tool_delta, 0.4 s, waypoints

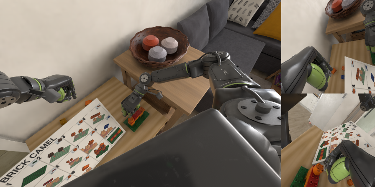R -58 593 223, -18 94 -28, -64 -33 -69, 0, tips 22 45 82, 17 47 124, 6 44 77, -10 39 68, -23 39 60. L -267 383 225, 1 100 0, -17 0 -99, 0, tips 21 -44 81, 17 -47 124, 6 -44 75, -10 -40 66, -22 -38 60. Base. Head -26 58. Camera 1423, 0 85 53, 100 0 0

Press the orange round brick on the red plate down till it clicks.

R507491517t499499499i500502500m500499497r500500498l500500500 L500500500t500500499i499499501m500500500r500500500l500500500 B500500500
